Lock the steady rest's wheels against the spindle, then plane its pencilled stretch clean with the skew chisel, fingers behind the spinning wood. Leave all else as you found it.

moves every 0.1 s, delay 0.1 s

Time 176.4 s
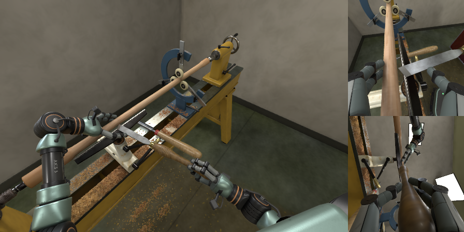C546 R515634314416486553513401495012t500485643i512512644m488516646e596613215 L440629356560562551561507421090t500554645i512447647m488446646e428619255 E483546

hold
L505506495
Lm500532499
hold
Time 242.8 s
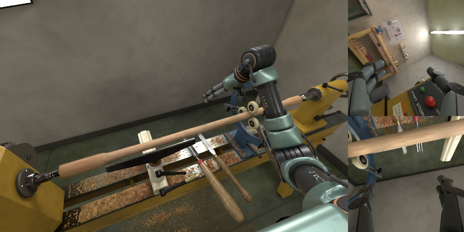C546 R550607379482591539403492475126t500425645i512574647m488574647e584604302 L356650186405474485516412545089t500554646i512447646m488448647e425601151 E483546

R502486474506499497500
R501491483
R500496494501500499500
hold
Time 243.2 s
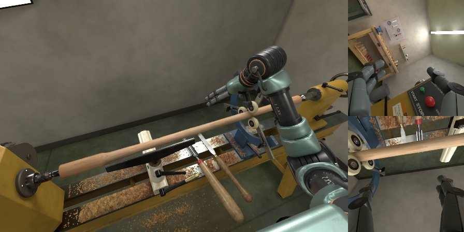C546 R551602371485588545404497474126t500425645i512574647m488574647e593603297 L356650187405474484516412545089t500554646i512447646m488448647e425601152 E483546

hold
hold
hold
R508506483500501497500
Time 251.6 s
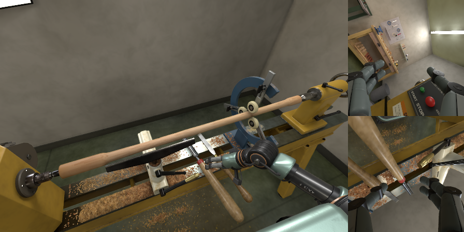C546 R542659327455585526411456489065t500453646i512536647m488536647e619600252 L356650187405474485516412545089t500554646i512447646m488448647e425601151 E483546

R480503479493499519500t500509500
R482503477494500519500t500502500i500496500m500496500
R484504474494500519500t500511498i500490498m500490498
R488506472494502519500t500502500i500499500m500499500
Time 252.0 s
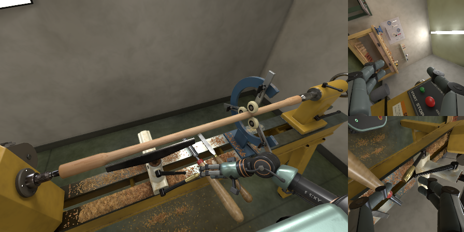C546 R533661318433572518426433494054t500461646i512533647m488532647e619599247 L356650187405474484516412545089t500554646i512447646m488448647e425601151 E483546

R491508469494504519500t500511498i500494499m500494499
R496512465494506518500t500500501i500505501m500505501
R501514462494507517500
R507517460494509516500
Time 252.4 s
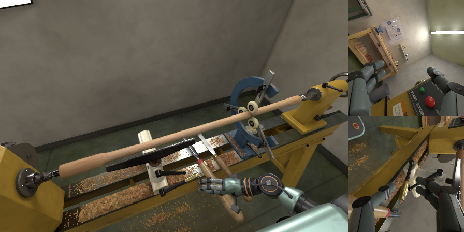C546 R530665302416551519449414506046t500468645i512531647m488531647e618599232 L356650187405474484516412545089t500554646i512447646m488448647e425601152 E483546

R512518459494511515500t500498500
R518519458495514514500
R525519459495515512500
R533519462496516510500
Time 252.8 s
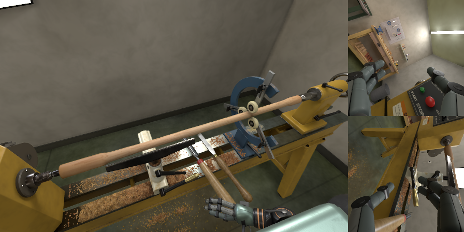C546 R536672287412537530467408519050t500466645i512533647m488533647e615597220 L356650187405474484516412545089t500554646i512447646m488448647e425601152 E483546

R539517468498517508500
R544515473499519507500
R545512480500519505500
R545509488500520503500
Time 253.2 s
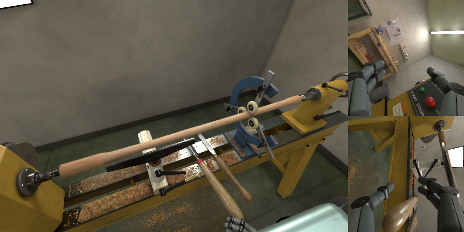C546 R553679275418529550484405528050t500466645i512533647m488533647e611593209 L356650187405474484516412545089t500554646i512447646m488448647e425601152 E483546

R544507496501520501500
R540506506501520500500
R535505516500520499500
R531504525500520499500
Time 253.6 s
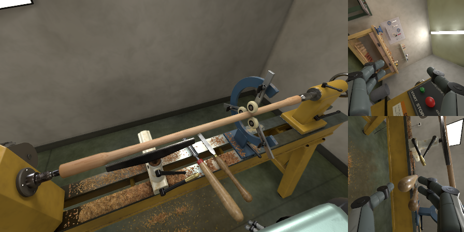C546 R571682275435527571493405530050t500466645i512533647m488533647e610591206 L356650187405474484516412545089t500554646i512447646m488448647e425601152 E483546

R528504531500520498500
R521504532500517498500
R515503526499514499500
R509502518499510500500
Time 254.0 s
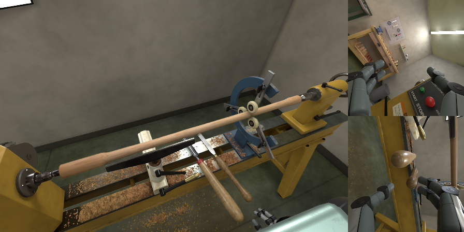C546 R583683288458529586500405532050t500466645i512533647m488533647e609593207 L356650187405474484516412545089t500554646i512447646m488448647e425601152 E483546

R504500509
hold
hold
R499500500
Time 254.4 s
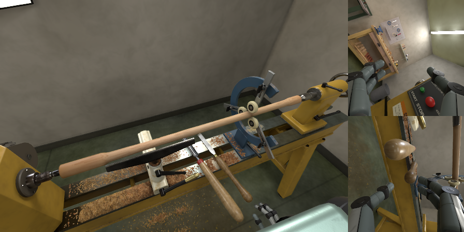C546 R584684290461529588501405532050t500466645i512533647m488533647e609594208 L356650187405474484516412545089t500554646i512447646m488448647e425601152 E483546

R499500503501499498500
R498501509501497494500
R496502516501496492500
R493502522500496492500
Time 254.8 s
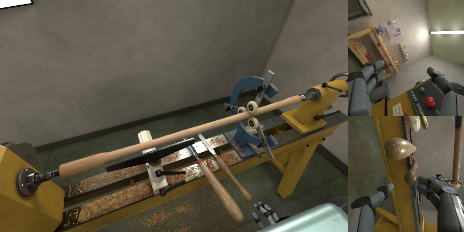C546 R584684292461530587496405531050t500466645i512533647m488533647e610594208 L356650187405474484516412545089t500554646i512447646m488448647e425601152 E483546

R491502525500497495500
R490502526
R489502526
R488502526
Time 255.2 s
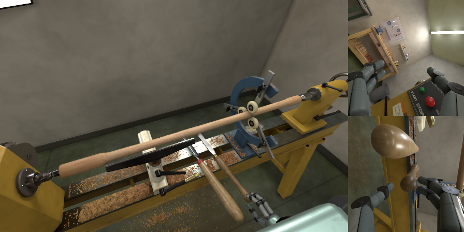C546 R580685302460532586489405530050t500466645i512533647m488533647e610597212 L356650187405474484516412545089t500554646i512447646m488448647e425601152 E483546

R488502525
R488502526
R489502524
R491502522
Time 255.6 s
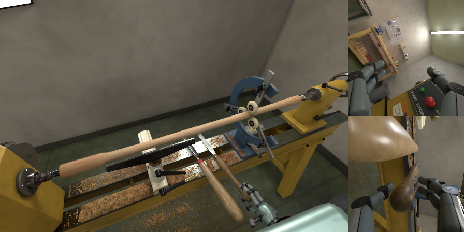C546 R575686312460532586489405530050t500466645i512533647m488533647e608602216 L356650187405474484516412545089t500554646i512447646m488448647e425601152 E483546

R493502516
hold
R499500502500500499500
hold
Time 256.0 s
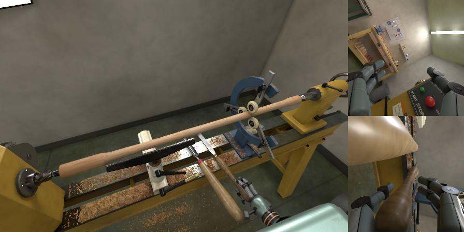C546 R573687317460532586489405530050t500466645i512533647m488533647e606606219 L356650187405474484516412545089t500554646i512447646m488448647e425601152 E483546

Rt500508500i500491500m500491500
Rt500512500i500488500m500488500
Rt500512500i500487500m500488500
Rt500512500i500488500m500488500
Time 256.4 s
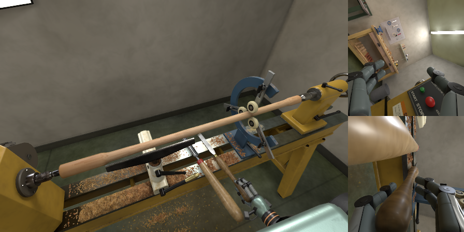C546 R573687317460532586489405530034t500474645i512525647m488525647e606606219 L356650187405474484516412545089t500554646i512447646m488448647e425601152 E483546

Rt500502499i500498499m500498499
Rt500508496i500494497m500494497
Rt500516492i500488494m500487494
Rt500522489i500483493m500483493
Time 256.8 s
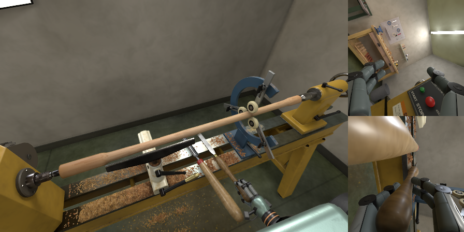C546 R573687317460532586489405530019t500482644i512517645m488518645e606606219 L356650187405474484516412545089t500554646i512447646m488448647e425601152 E483546

Rt500519491
Rt500519492i500485495m500484494
Rt500513495i500490497m500488496
hold
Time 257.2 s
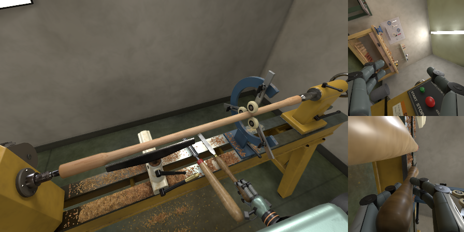C546 R573687317460532586489405530015t500484643i512516645m488517645e606606219 L356650187405474484516412545089t500554646i512447646m488448647e425601152 E483546

hold
Ri500489496
hold
hold
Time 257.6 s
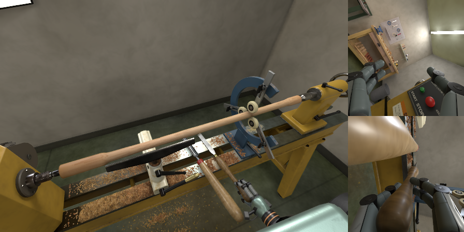C546 R573687317460532586489405530016t500484643i512516645m488517645e606606219 L356650187405474484516412545089t500554646i512447646m488448647e425601152 E483546

hold
hold
hold
hold
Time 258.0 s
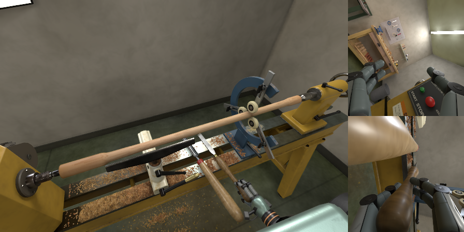C546 R573687317460532586489405530016t500484643i512516645m488517645e606606219 L356650187405474484516412545089t500554646i512447646m488448647e425601152 E483546

R500497500502500501500
R500495500504500502500
R500491500508500503500
R500489500510500504500
